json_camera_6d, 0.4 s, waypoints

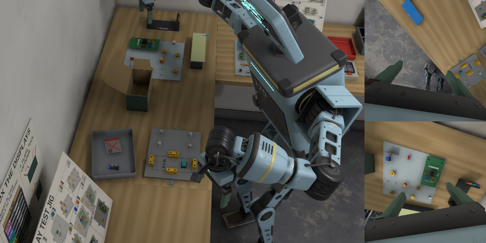R -177 -513 2216, -4 71 71, -40 -66 64, 102. L 90 205 1387, -5 70 71, -53 -62 58, 110. Base. Camera 1430, 5 -70 -71
{"right": {"position": [-0.177, -0.513, 2.216], "rotation": [-0.916, 0.255, -0.311, -0.400, -0.660, 0.636], "gripper": 0.102}, "left": {"position": [0.090, 0.205, 1.387], "rotation": [-0.847, 0.350, -0.401, -0.530, -0.623, 0.576], "gripper": 0.110}, "base": [0.000, 0.000, 0.000]}

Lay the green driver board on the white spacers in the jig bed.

{"right": {"position": [-0.192, -0.477, 2.296], "rotation": [-0.994, 0.038, -0.106, -0.102, -0.706, 0.701], "gripper": 0.102}, "left": {"position": [0.090, 0.205, 1.388], "rotation": [-0.854, 0.341, -0.393, -0.518, -0.629, 0.580], "gripper": 0.110}, "base": [0.000, 0.000, 0.001]}
